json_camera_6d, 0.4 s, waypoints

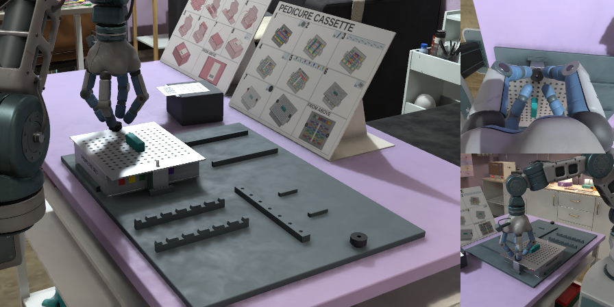R -238 -80 1323, -2 92 39, 99 8 -15, 33, tips 0 -26 157, 26 0 157, 0 26 157, -26 0 157. Base. Camera 544, 2 -92 -39
{"arm": {"position": [-0.238, -0.080, 1.323], "rotation": [0.166, -0.378, 0.911, 0.986, 0.084, -0.145], "gripper": 0.033, "thumb": [0.000, -0.026, 0.157], "index": [0.026, 0.000, 0.157], "middle": [0.000, 0.026, 0.157], "ring": [-0.026, 0.000, 0.157]}, "base": [0.000, 0.000, 0.000]}

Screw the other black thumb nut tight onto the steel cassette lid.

{"arm": {"position": [-0.118, -0.056, 1.227], "rotation": [0.047, -0.386, 0.921, 0.999, 0.036, -0.036], "gripper": 0.037, "thumb": [0.000, -0.028, 0.157], "index": [0.028, 0.000, 0.157], "middle": [0.000, 0.028, 0.157], "ring": [-0.028, 0.000, 0.157]}, "base": [0.000, 0.000, 0.000]}
